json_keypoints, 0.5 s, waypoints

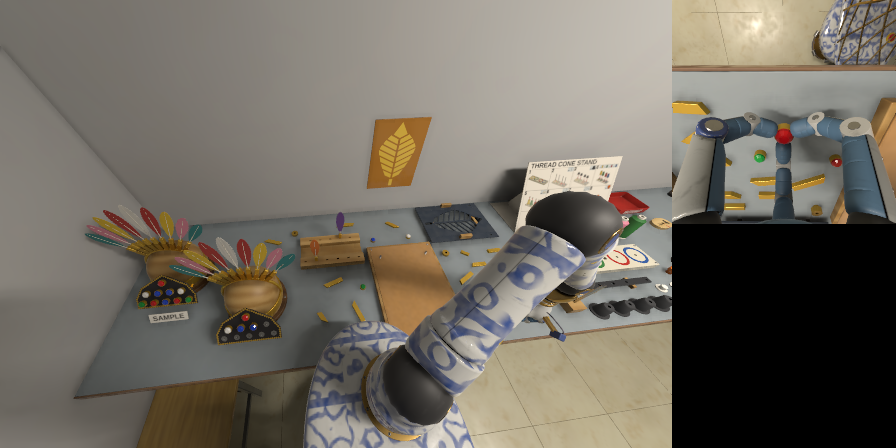R 217 -441 879, 1 -1 -100, 50 87 0, 16, tips 0 -16 131, 14 8 131, -13 7 131. Base. Camera 18 142 1610, 67 -7 -74, -11 -99 0
{"arm": {"points": [215.8, -439.9, 998.9, 207.6, -456.6, 879.0, 225.6, -425.4, 878.8], "thumb": [0.0, -16.3, 131.4], "index": [14.3, 8.1, 131.2], "middle": [-13.5, 7.1, 131.3]}, "base": [0.0, 0.0, 0.000]}

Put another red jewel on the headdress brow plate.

{"arm": {"points": [299.5, -280.1, 1061.6, 294.7, -290.0, 941.6, 305.5, -271.4, 941.6], "thumb": [0.0, -11.5, 128.7], "index": [7.1, 4.0, 126.6], "middle": [-6.3, 3.3, 126.8]}, "base": [0.1, 0.0, 0.000]}
